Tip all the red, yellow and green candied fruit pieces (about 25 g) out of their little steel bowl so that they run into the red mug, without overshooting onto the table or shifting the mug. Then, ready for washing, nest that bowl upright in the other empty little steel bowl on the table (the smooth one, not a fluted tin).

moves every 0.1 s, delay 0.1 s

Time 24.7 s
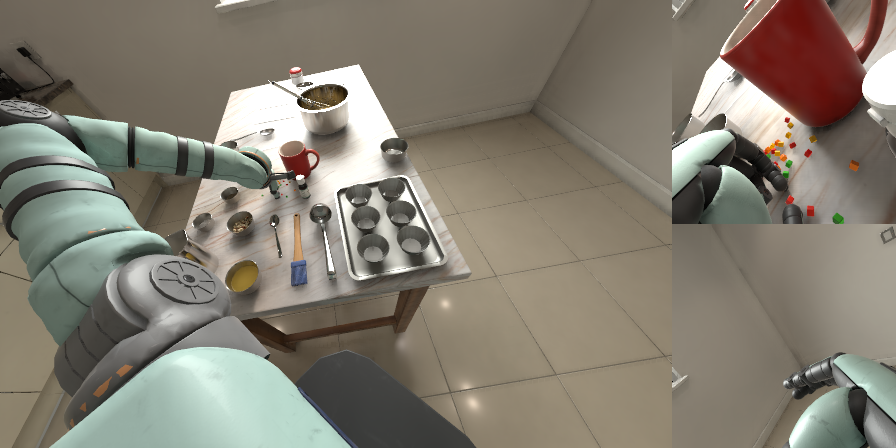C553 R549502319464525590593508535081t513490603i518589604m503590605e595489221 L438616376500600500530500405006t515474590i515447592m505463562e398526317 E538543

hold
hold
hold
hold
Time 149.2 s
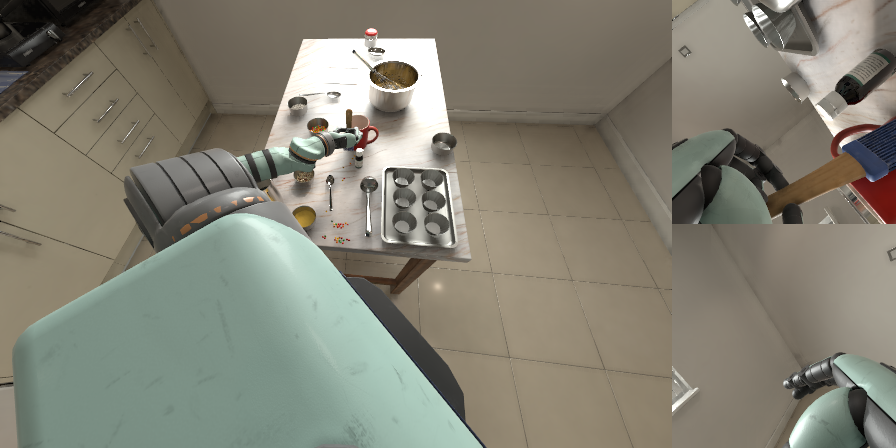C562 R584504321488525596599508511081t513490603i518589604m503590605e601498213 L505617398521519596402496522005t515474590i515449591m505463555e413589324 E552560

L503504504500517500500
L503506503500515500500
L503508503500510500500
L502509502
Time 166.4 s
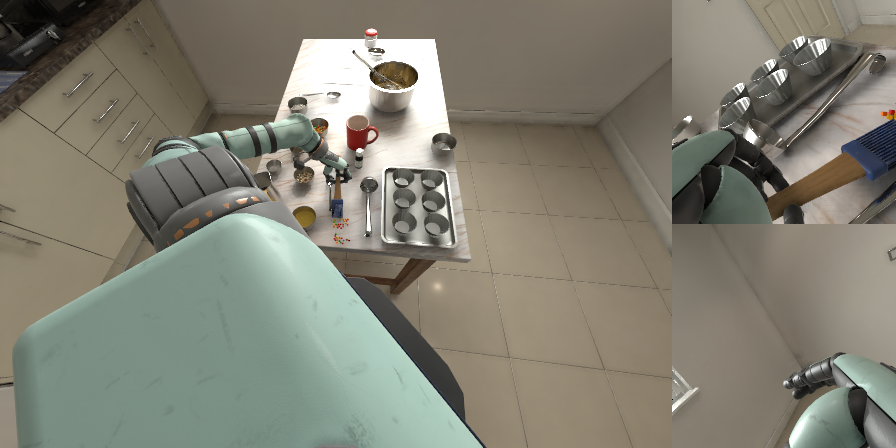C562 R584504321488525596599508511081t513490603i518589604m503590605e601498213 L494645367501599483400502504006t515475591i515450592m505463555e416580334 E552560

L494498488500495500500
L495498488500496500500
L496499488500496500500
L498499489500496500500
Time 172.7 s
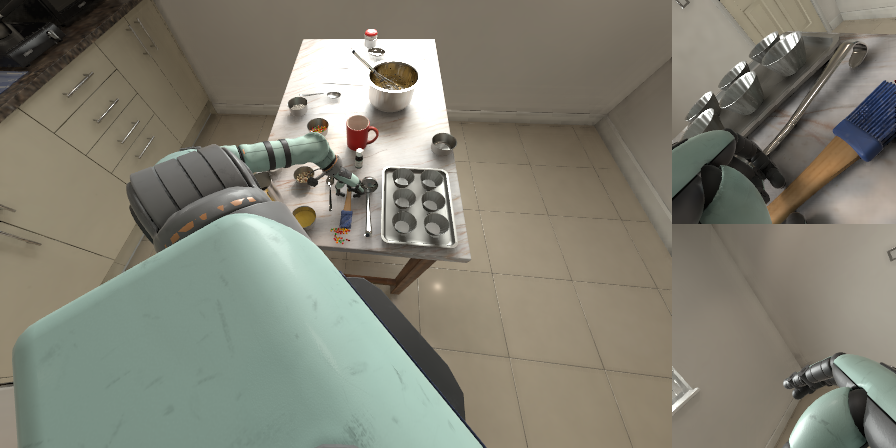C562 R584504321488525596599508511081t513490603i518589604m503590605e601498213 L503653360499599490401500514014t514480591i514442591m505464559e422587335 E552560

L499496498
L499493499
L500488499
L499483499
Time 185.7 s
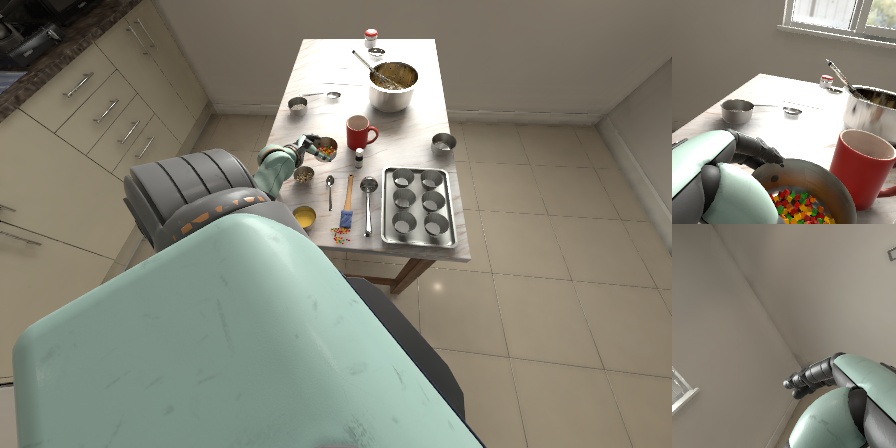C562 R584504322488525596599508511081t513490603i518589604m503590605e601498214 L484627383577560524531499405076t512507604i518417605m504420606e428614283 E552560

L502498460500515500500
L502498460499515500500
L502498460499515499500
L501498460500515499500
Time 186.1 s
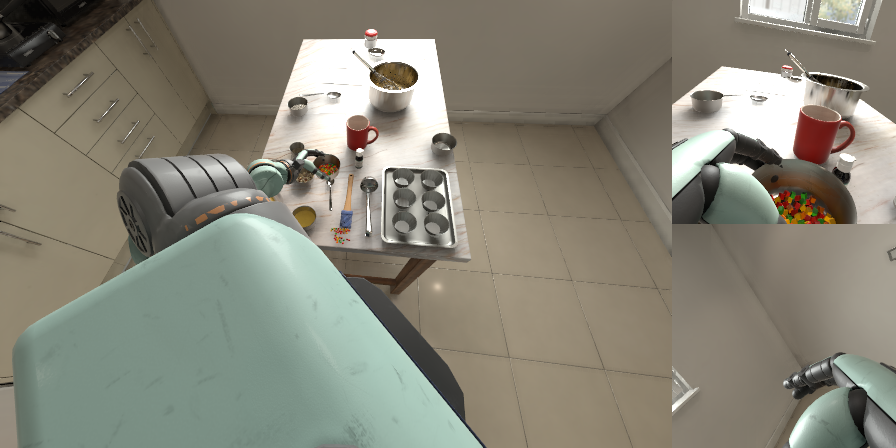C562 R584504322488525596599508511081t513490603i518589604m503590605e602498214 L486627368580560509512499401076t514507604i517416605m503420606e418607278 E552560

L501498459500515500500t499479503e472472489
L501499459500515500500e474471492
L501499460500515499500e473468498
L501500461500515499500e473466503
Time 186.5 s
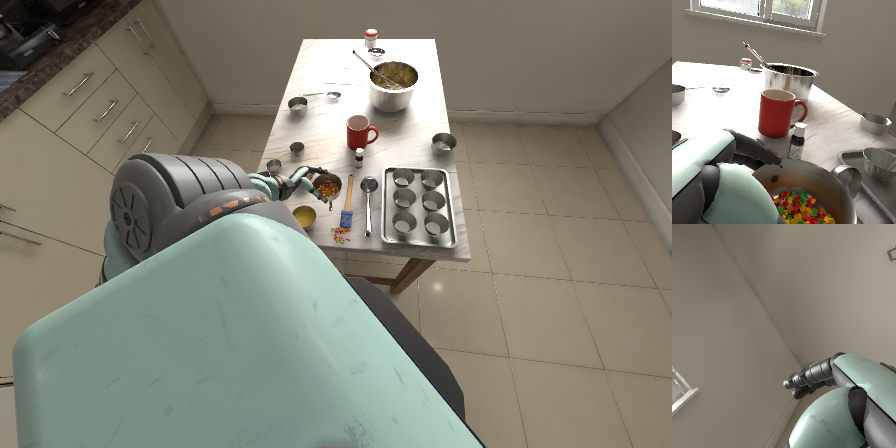C562 R584504322488525596599508511081t513490603i518589604m503590605e601498214 L486627347580560489487499401076t513507604i517417605m503420606e403591272 E552560

L501502461500514500500e475465508
L501504461499514500500e478466512
L500505460499514500500e484471512
L499506460500514500500e490480502
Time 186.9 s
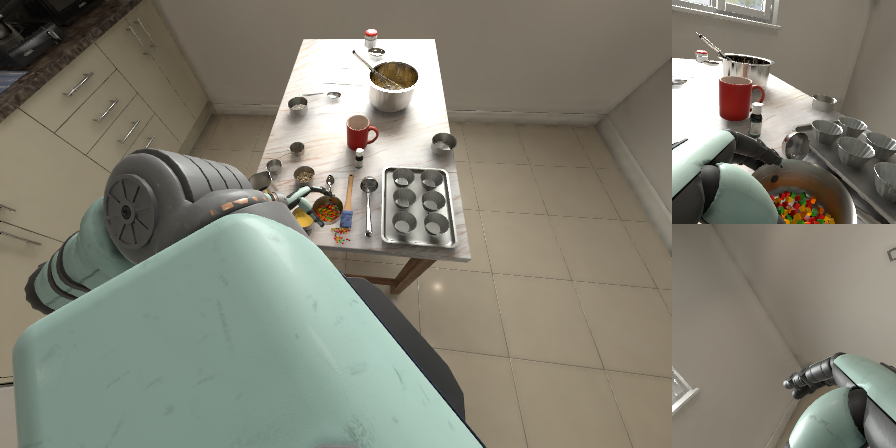C562 R584504322488525596599508511081t513490603i518589604m503590605e602498214 L487629332576560474469499405076t513507604i517417605m503420606e396581274 E552560

L498508461500512500500e496490487
L496509462t500479503i501517501
L493511461500502500500
L492514462
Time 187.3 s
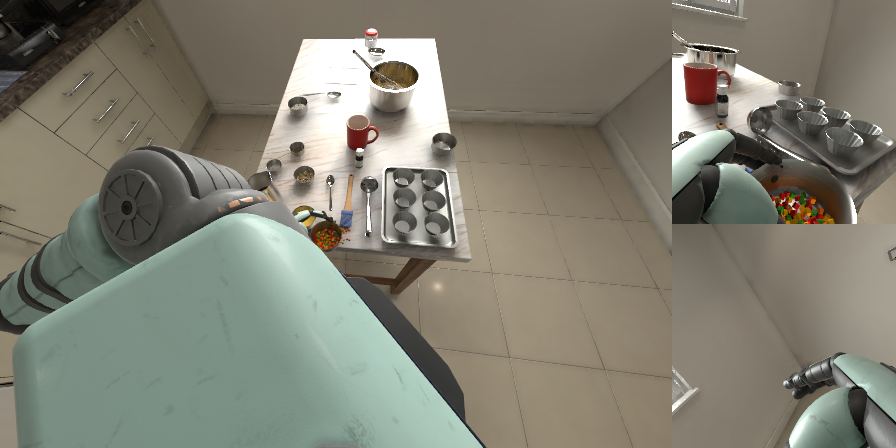C562 R584504322488525596599508511081t513490603i518589604m503590605e602498214 L485633314572559465457499410076t512507604i518417605m503420606e394575268 E552560

L492518465
L493525472
L495531480
L497535488
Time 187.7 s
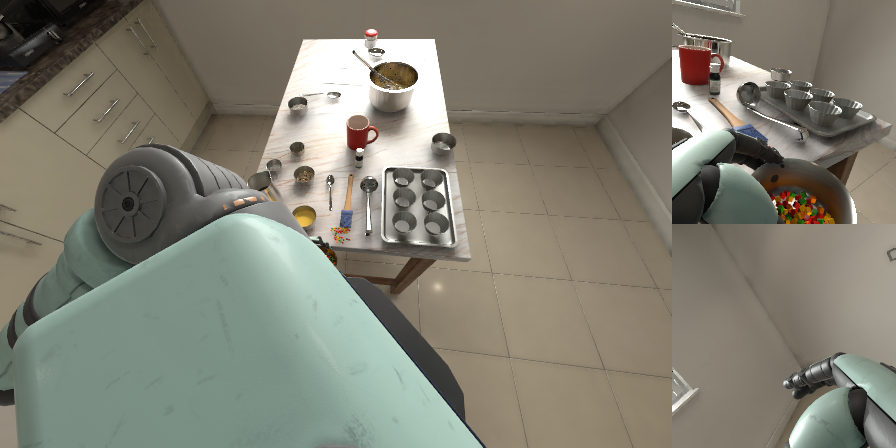C562 R584504322488525596599508511081t513490603i518589604m503590605e602498214 L482643301572559465457499410076t512507604i518417605m504420606e401576250 E552560

L498539494e511520503
L499540497500497501500e509520508
L499539498500493501500e514520502
L500535499500491501500e521520494
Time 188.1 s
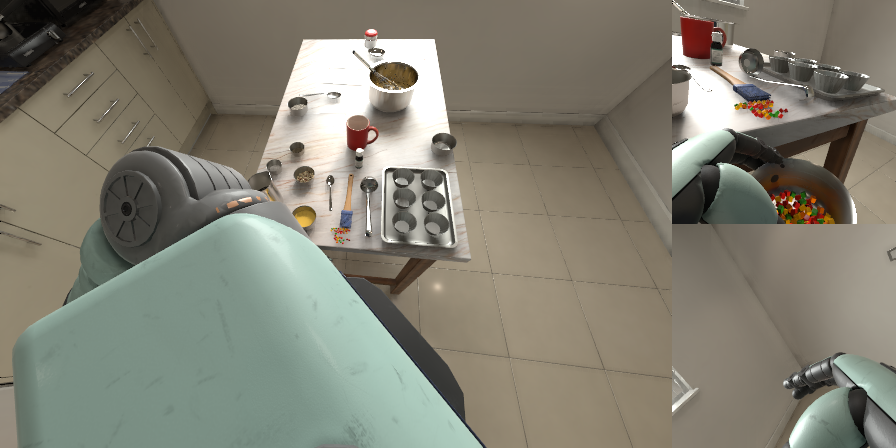C562 R584504322488525596599508511081t513490603i518589604m503590605e602498214 L482661298574559467460499408076t512507604i518417605m504420606e408585248 E552560

L502530501500490501500t502479503i499516502
L503522502500491501500
L504515503500493501500
L504509505500495501500
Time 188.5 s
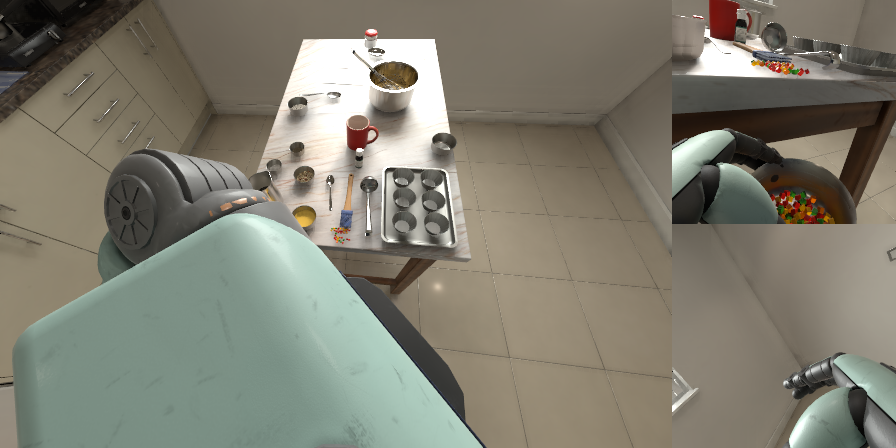C562 R584504322488525596599508511081t513490603i518589604m503590605e601498214 L483674299578559479474499403076t512507604i518416605m503420606e420595245 E552560

L504505505500496501500
hold
hold
hold
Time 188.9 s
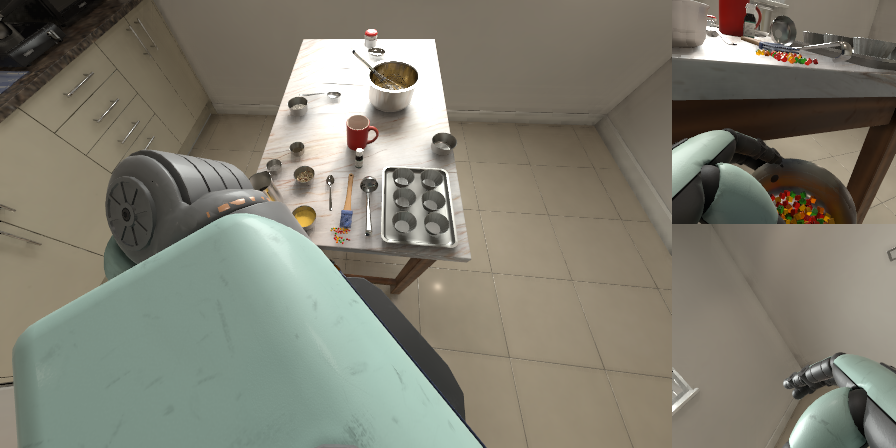C562 R584504322488525596599508511081t513490603i518589604m503590605e601498214 L484675300578560481478499403076t513507604i518416605m503420606e423596244 E552560

hold
hold
L500499501
hold
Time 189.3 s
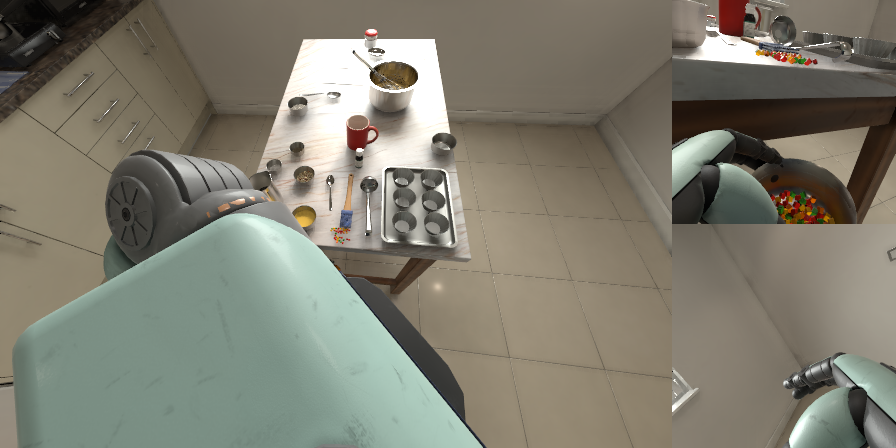C562 R584504322488525596599508511081t513490603i518589604m503590605e601498214 L484675301578560481478499403076t513507604i518416605m503420606e422596244 E552560

hold
hold
L501499502500499500500
L504500504
L508501506500499500500
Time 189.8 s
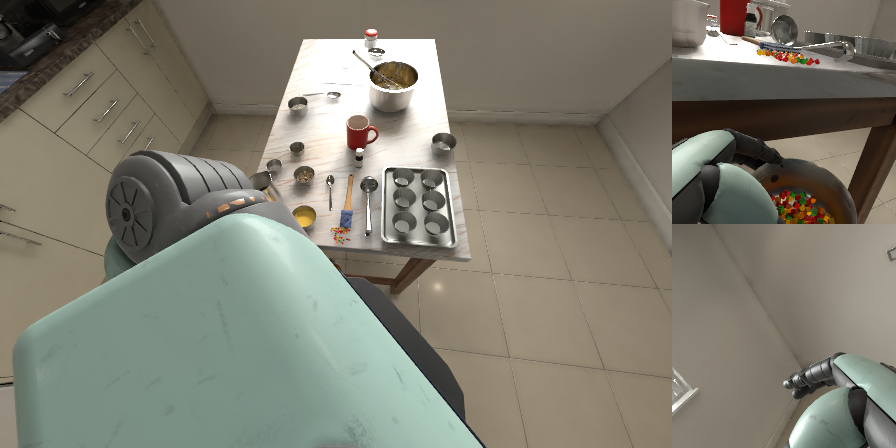C562 R584504322488525596599508511081t513490603i518589604m503590605e601498214 L485676302578560482478499402076t513507604i518416605m503420606e423596244 E552560

L511502508500499500500
L513503511500498500500
L514502512500498500500
L513501511500498500500
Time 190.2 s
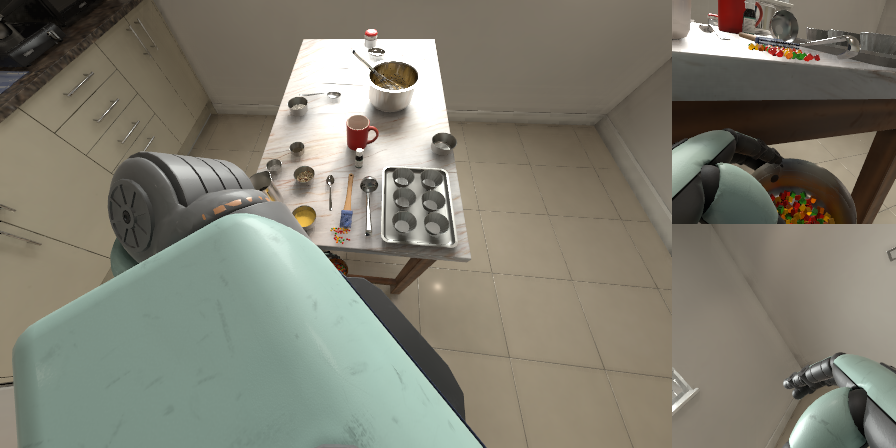C562 R584504322488525596599508511081t513490603i518589604m503590605e601498214 L490677306579559484481498402076t513507604i518416605m503420606e425600247 E552560

L512500510500498500500
L509499507
L505498504
L502499502
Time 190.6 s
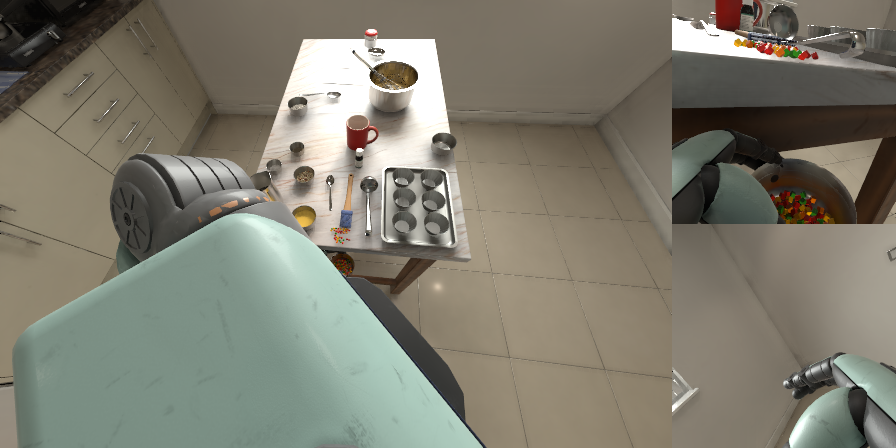C562 R584504322488525596599508511081t513490603i518589604m503590605e601498214 L495678310579560485482498402076t513507604i518416605m503420606e426603250 E552560

hold
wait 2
R500499499 L500498500
R500501499
R500504500e502508502 L500498499e495501500
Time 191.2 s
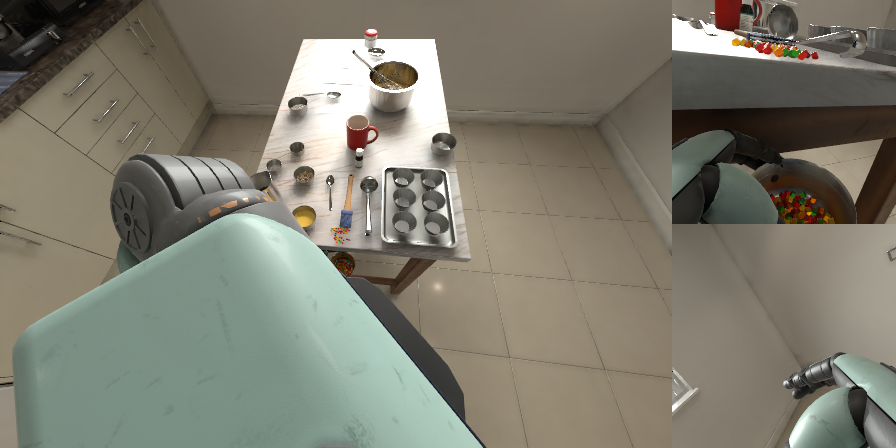C562 R584504322488525596599508511081t513490603i518589604m503590605e601498214 L495678310579560485482498402076t513507604i518416605m503420606e426603251 E552560

R500507500e503512503 Le493503500
R500510500e503514502 L500498500e492504499
R500511499e503514502 L500497500e491504500
R500513499e504517503 Le491505500
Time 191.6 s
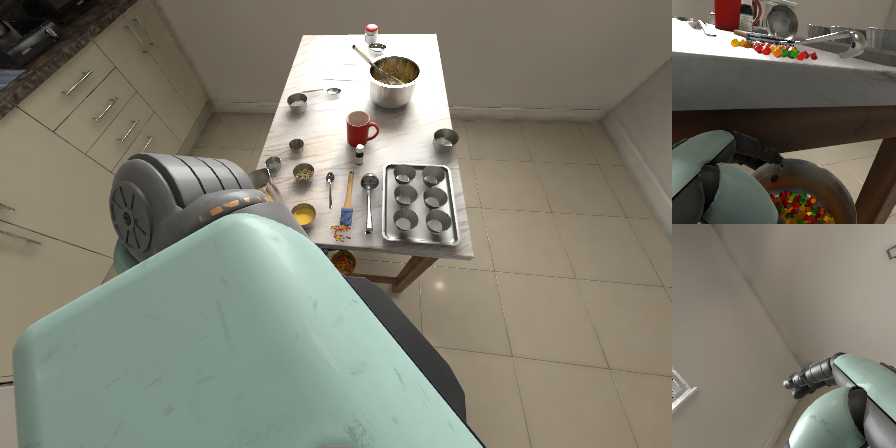C563 R583504321488525596599508511081t513490603i518589604m503590605e602500214 L494673309579560485483498402076t513507604i518416605m503420606e421600250 E552560

R499514499e504518503 Le490505501
R499516500e504519504 L500497500e489505502
R500518500e505521504 Le490505502
R500519499e506521504 Lt502481503m500508500e491505502
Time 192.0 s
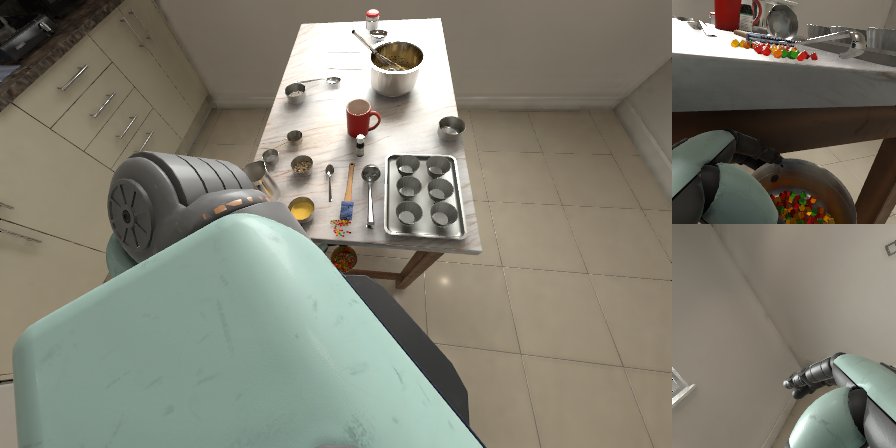C563 R581504319488525596599508511081t513490603i518589604m503590605e601499213 L491666307579560485483498402076t513507604i518416605m503420606e415595249 E552560

R499519499e505520504 Le492505502
R499519499e505520504 L500498499e492505502
R500520499e506522504 Le492504503
R499519499e506521504 Le494504502
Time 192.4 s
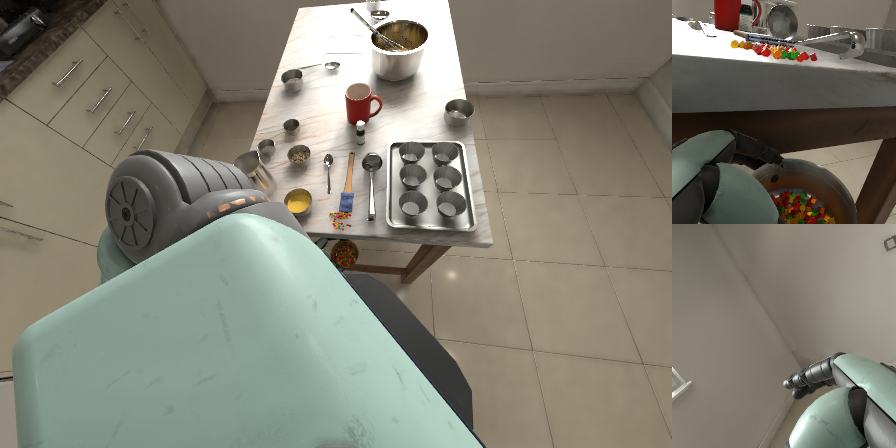C564 R578504317487525596599508511081t513490603i518589604m503590605e600499212 L488657304579560485483498401076t513507604i518417605m503420606e407588247 E552560

R499518499e505520504 Le495504501
R499516499e505521504 Le495503502
R499515498e505521505 Lt500480503e496503502
R499513498e505519504 Le499502500
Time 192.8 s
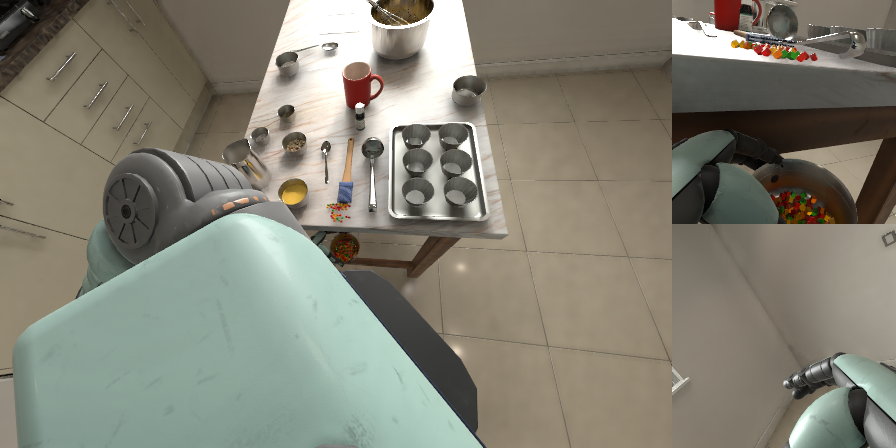C565 R573503314487525596599508511081t513490603i518589604m503590605e598498211 L483646301579560485483498401076t514507604i518417605m503420606e400578245 E552560

R498511498e504515504 L500499499e501502498
R498509498e503512503 Le502502498
R498506498e502510502 Le501502499
R498504499e502507501
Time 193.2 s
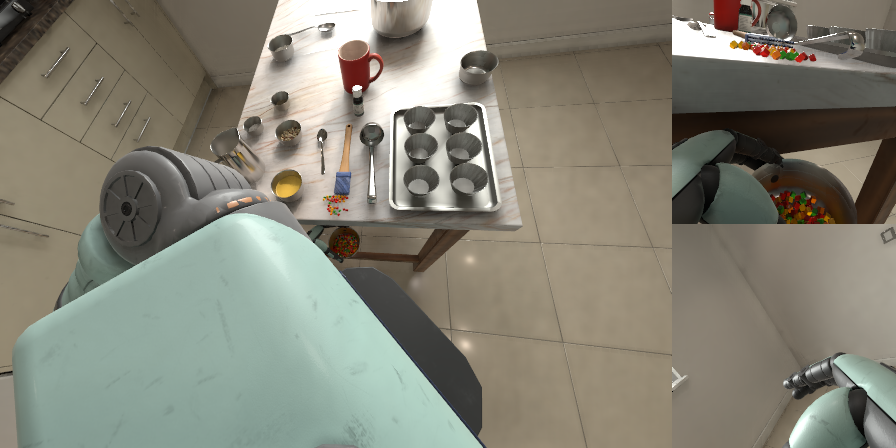C566 R568500310487525596599508512081t513490603i518589604m503590605e596497210 L479637297579560486484498401076t513507604i518417605m503420606e395569241 E552560

R499502499e501504501 L499500500
hold
R499499498
L500499499
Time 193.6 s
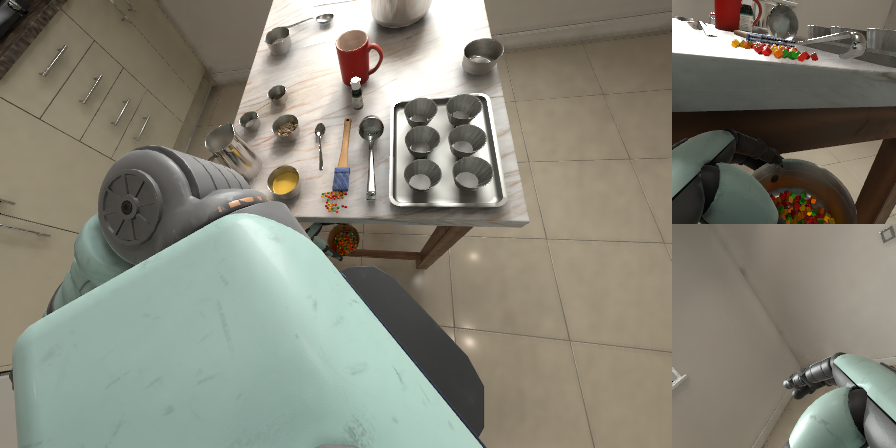C566 R567498309486525596599508512081t513490603i518589604m503590605e595495209 L477635296579560486484498401076t513507604i518417605m503420606e394567240 E552560

Lt499481503
hold
hold
Ri499500500m500493500
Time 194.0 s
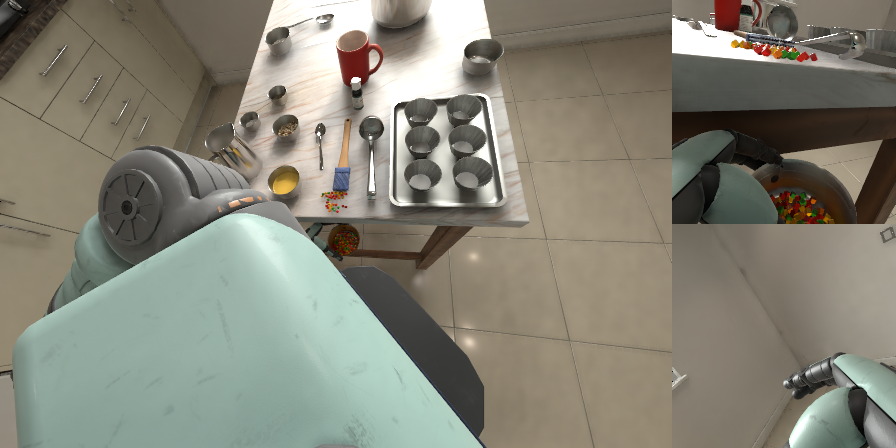C566 R567498309486525596599508512081t513490603i518589604m503590605e595495209 L478635297579560486484498401077t512508604i518417605m503420606e394568240 E552560

Ri497500500m500474495
Ri496500500m501456478
Ri496500500m502457461
Rm501475464 Lt502480503
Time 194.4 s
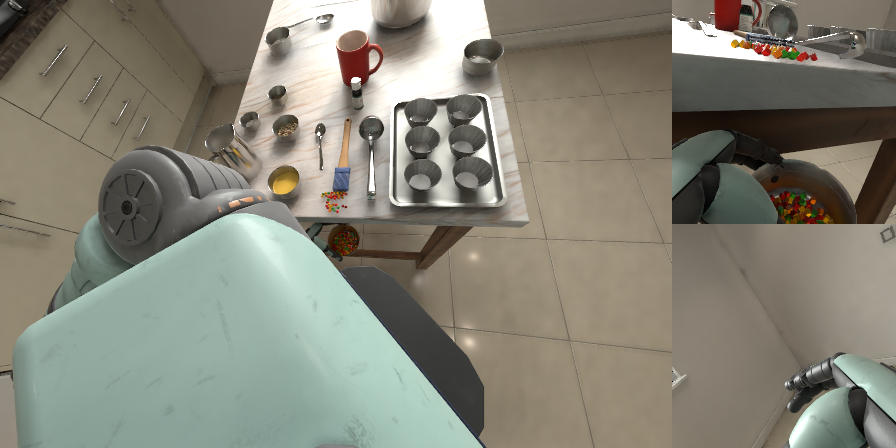C566 R567498309486525596599508512073t513490603i515589604m504561599e595495209 L478635297579560486484498401077t511508604i518417605m503420606e394568240 E552560

Rm500492480
Rm500499493
R499499499
hold
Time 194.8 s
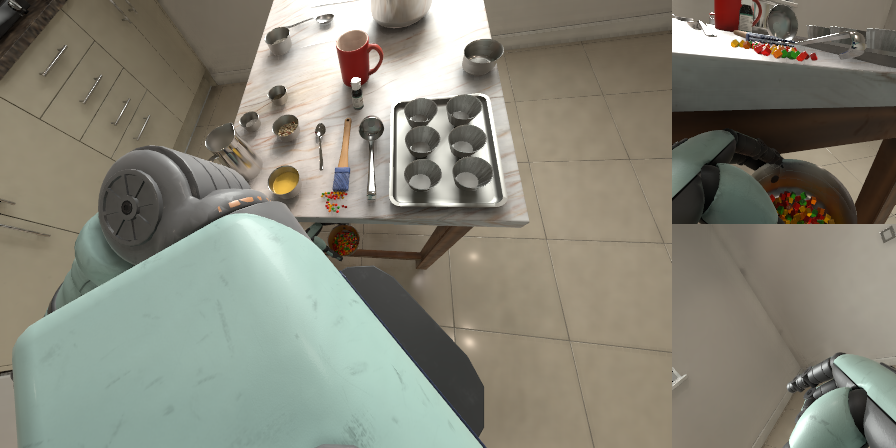C566 R567498309486525596599508512061t513489603i513589604m505537563e595495209 L478635297579560486484498401076t512507604i518417605m503420606e394568240 E552560

R499501501501500502500
R497505505501500506500
R495510510502500511500e500505511
R492516514504500517500e500507514
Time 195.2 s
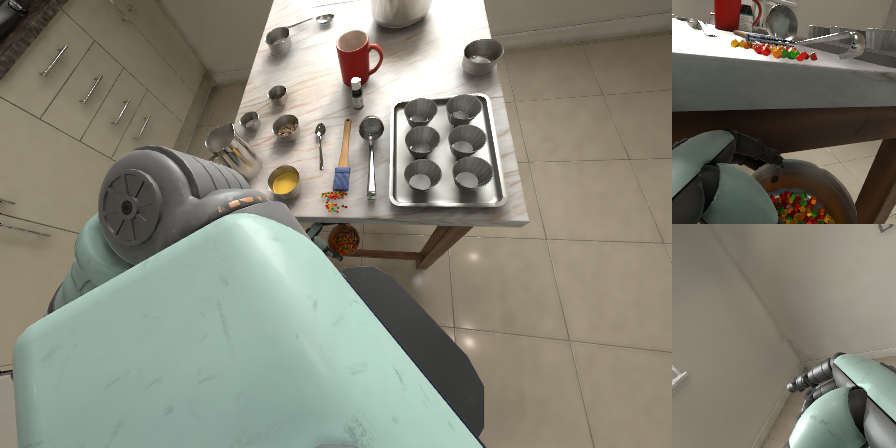C566 R566501312484522596598517512061t513489603i513589604m505537563e595497212 L478635297579560486484498401076t512507604i518417605m503420606e394568240 E552560

R489522518504500522500e499511521
R487528522504502528500e500516525
R484535525505503533500e498518528
R480542525504504538500e496522531
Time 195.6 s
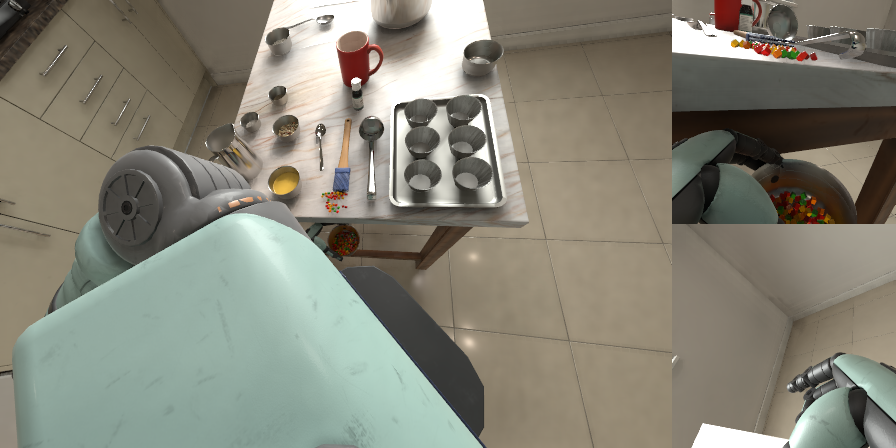C566 R561511321481510598586549512061t513489603i513589604m505537563e595501220 L478635297579560486484498401076t512507604i518417605m503420606e394568240 E552560

R476547525503506542500e495525532
R473551523501509545500e494531533
R468556520499511548500e491534533
R463560517496513550500e489535531
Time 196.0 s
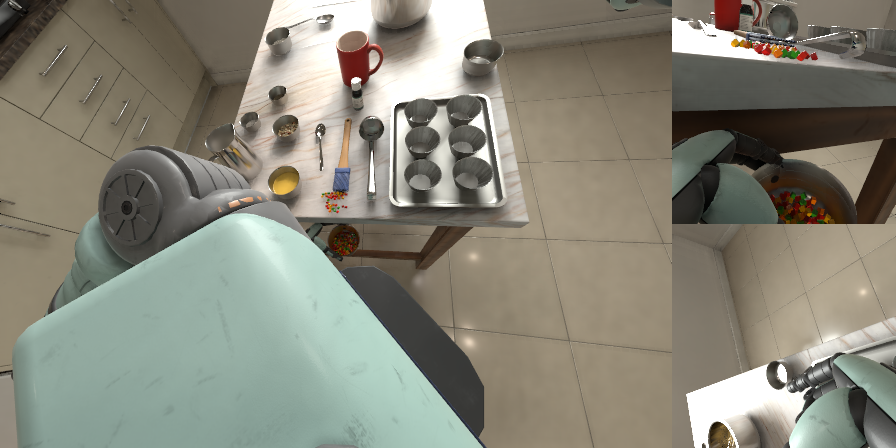C566 R550533332491496600539592507061t513489603i513589604m505537563e593512234 L478635296579560486484498401076t512507604i518417605m503420606e394568240 E552560

R458561513493515551500e485536530
R454562507491516551500e484541528
R450559502488517550500e482540524 Lt503481503i499516501
R447556497485518548500e479539521
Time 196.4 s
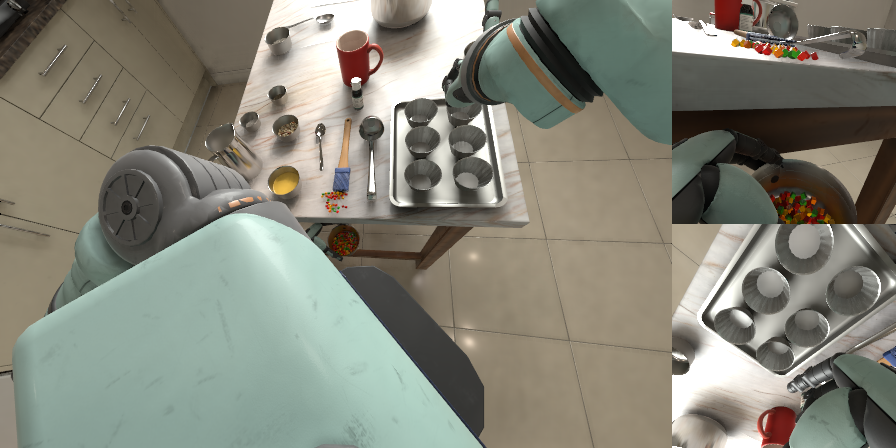C567 R532561338515509598463593497061t513489603i513589604m505537563e587528247 L478635296579560486484498401076t512507604i518417605m503420606e395568240 E552560

R445550492483518545500e477537518
R445544488482518542500e478534515
R446537486482517538500e478531512 Lt500480503
R450530485482514533500e479527509
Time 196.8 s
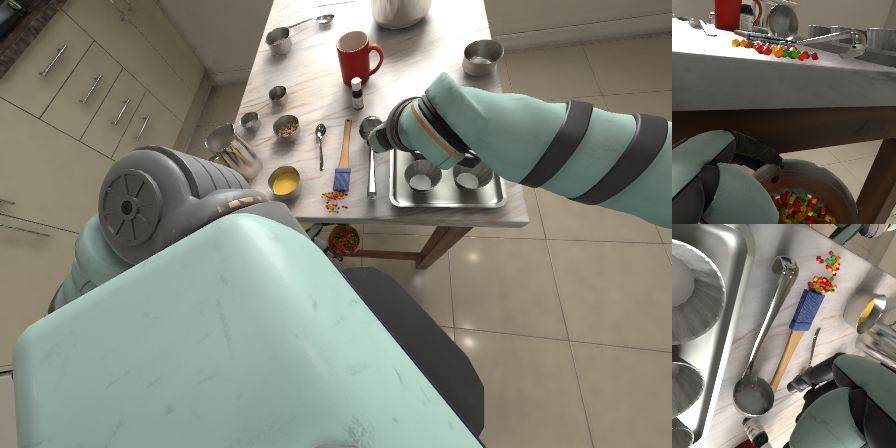C566 R508585334523547585412548497061t513489603i513589604m505537563e577544256 L478635296579560486484498401076t514507604i517417605m503420606e395568240 E552560

R455523485484512529500e481523506
R461517486486511524500e484519505
R469511488488508518500e487515503 Lt499480503
R478507491491505513500e490511502
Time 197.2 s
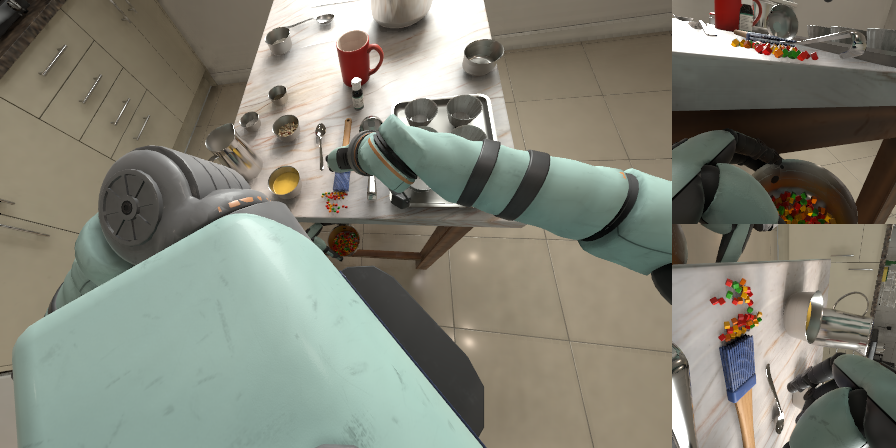C567 R488595328513573567401510509061t513489603i513589604m505537563e568554259 L478635296579560486484498401076t514507604i517417605m503420606e395568240 E552560

R487503494495503508500e494506501
R495500496
R499498498500500501500
hold
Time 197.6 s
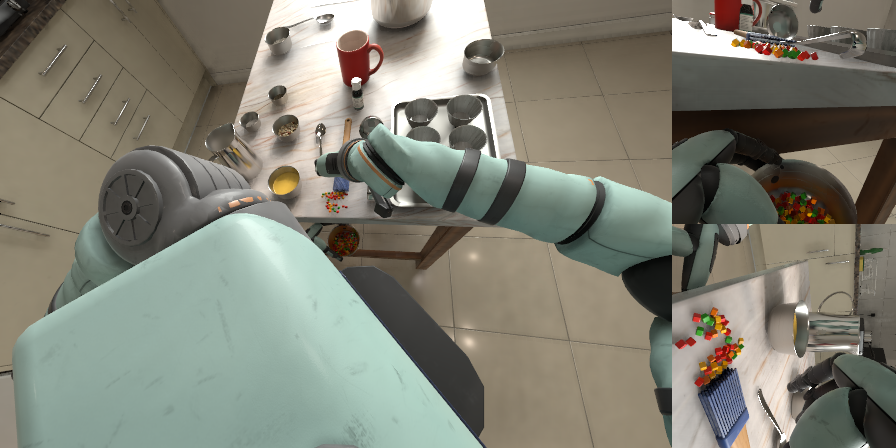C567 R483597326508579561401500512061t513489603i513589604m505537563e565558260 L478635296579560486484498401076t512508604i517418605m503420606e395568240 E552560

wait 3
R500498498
R500497497
hold
hold
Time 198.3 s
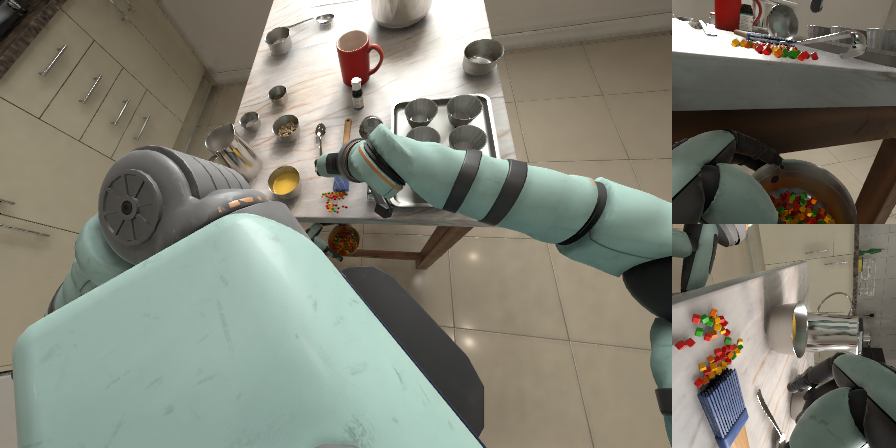C567 R484597326508579561401500512061t513489603i513589604m505537563e565558260 L478635296579560486484498401076t512508604i517418605m503420606e395568240 E552560

R500499500t500501500i500494501
R499500502t500507501i500489501e498493502
R499501503t500512501i500485501e497491503
R500502504t500515501i500487501e497494503
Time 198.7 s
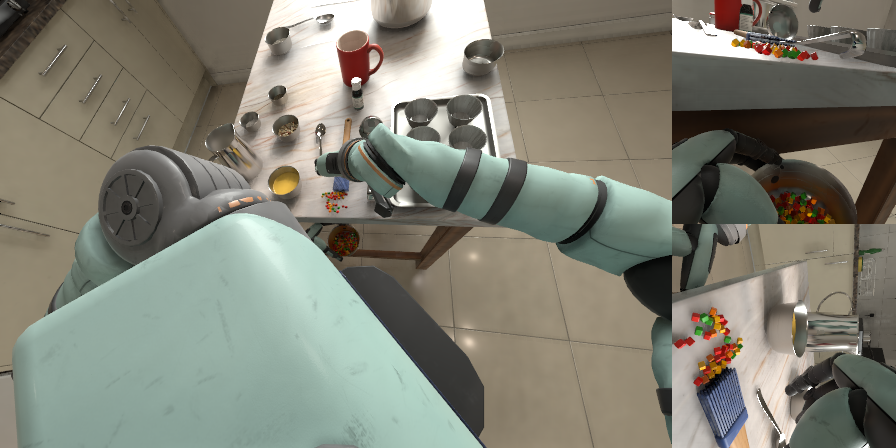C566 R483597326508579561401500512055t513492604i513582605m505537563e565557260 L478635296579560486484498401076t512508604i517418605m503420606e395568240 E552560

R500504503t500513500i500494500e497496502
R499506502t500501500e497497502
R499507502t500506500i500492499m501500498e497498502
R500507501t500502500i500498500m501500499e497500501
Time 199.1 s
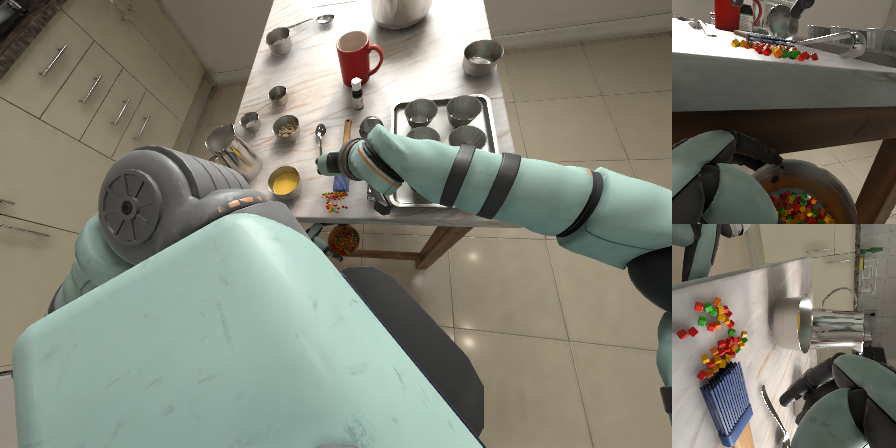C566 R483600329508579561401500512036t513505605i513571605m505537563e563554261 L478635296579560486484498401076t512508604i517418605m503420606e395568240 E552560

R500506500t500509500i500494500m500500499e498502500
R500507499t500501500i500503500m500500501
R500508499
R500507499
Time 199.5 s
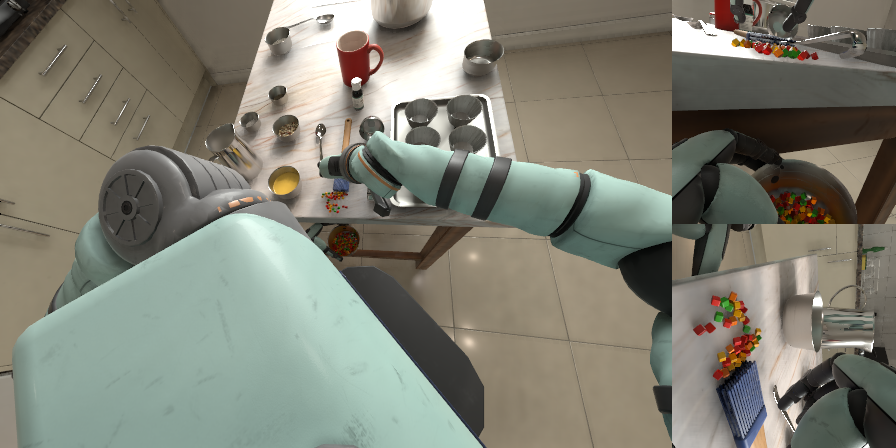C566 R483604329508579561401500512028t513511605i513566605m505537562e563555261 L478635296579560486484498401076t512508604i517418605m503420606e395568240 E552560

R500505499
R500503499
R500502499
R500501499
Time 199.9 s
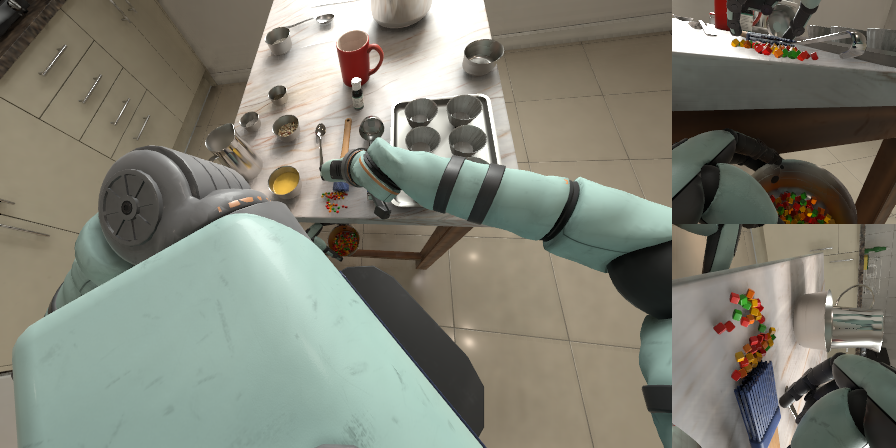C567 R483607329508579561401500512032t513509605i513569605m505537563e562558261 L478635296579560486484498401076t512508604i517418605m503420606e395568240 E552560

hold
hold
Rt500505500i500494500
Rt500511500i500489500
Rt500504500i500497500m500500499
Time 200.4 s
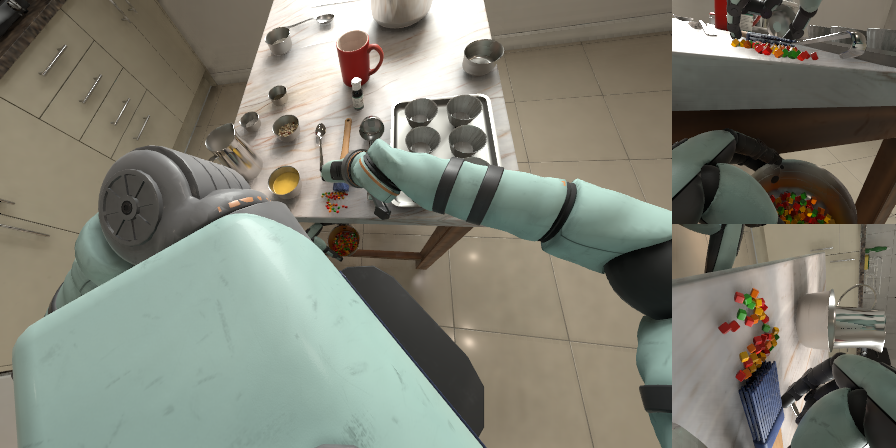C566 R483607329508579561401500512031t512510605i513568605m505537563e562558261 L478635296579560486484498401076t512508604i517418605m503420606e395568240 E552560

Rt501509499i501492499m500500498
Rt501512498i501489498m500500497
Rt501509499i501492499
Rt501507499m500500497
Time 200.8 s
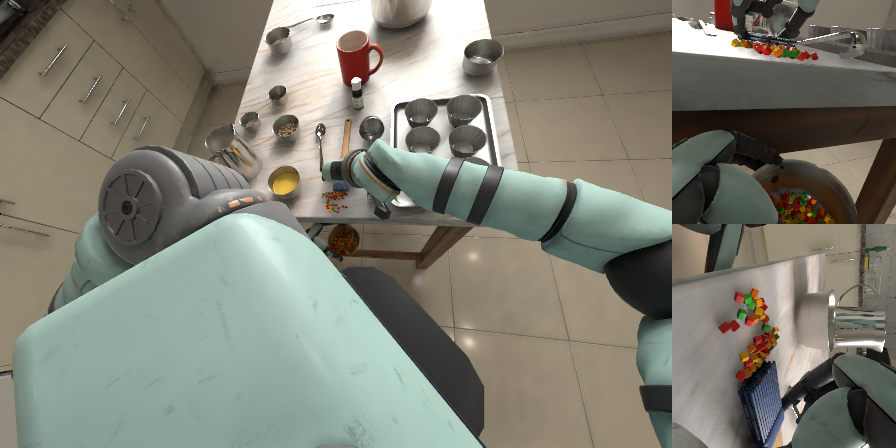C566 R483607329508579561401500512020t512517604i513561605m505537561e562558261 L478635296579560486484498401076t512508604i517418605m503420606e395568240 E552560

hold
Rm500500497
hold
hold
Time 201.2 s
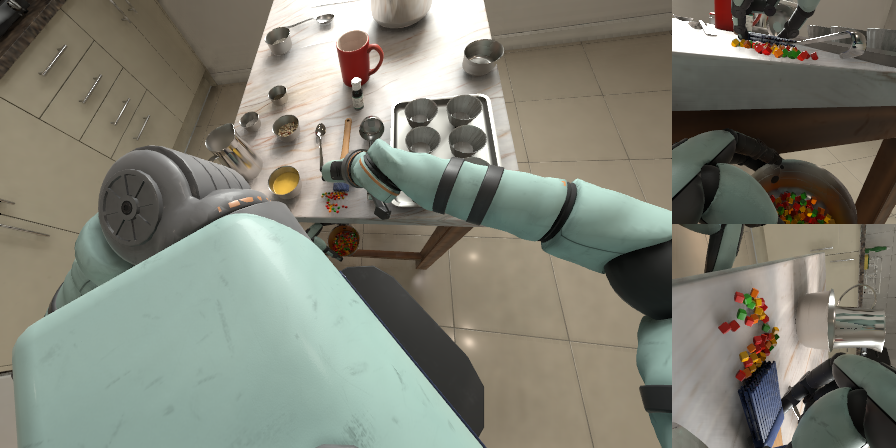C566 R483607329508579561401500512020t512517605i513561605m505537557e562558261 L478635296579560486484498401076t512508604i517418605m503420606e395568240 E552560

Rm500500498 L500496499
L501494500500499500500
L501493500
Rm500500498 L500494500
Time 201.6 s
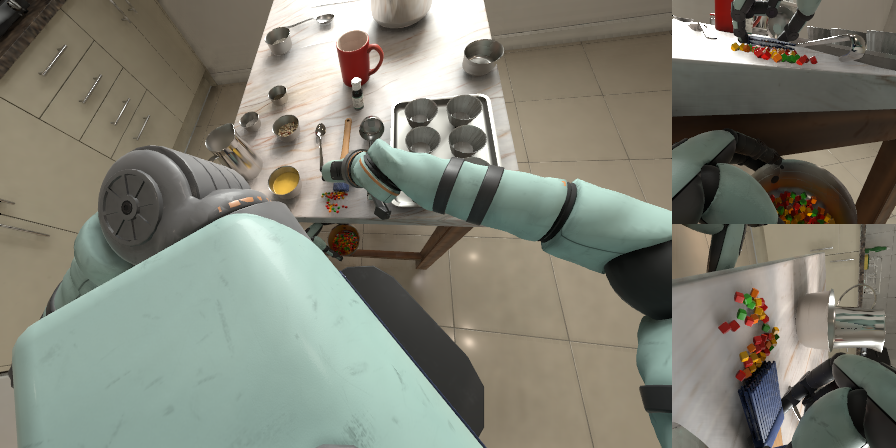C566 R483607329508579561401500512020t512517605i513561605m505537555e562558261 L478634297579560487485498401076t512508604i517418605m503420606e393567241 E552560

L500496500
hold
hold
L500498499
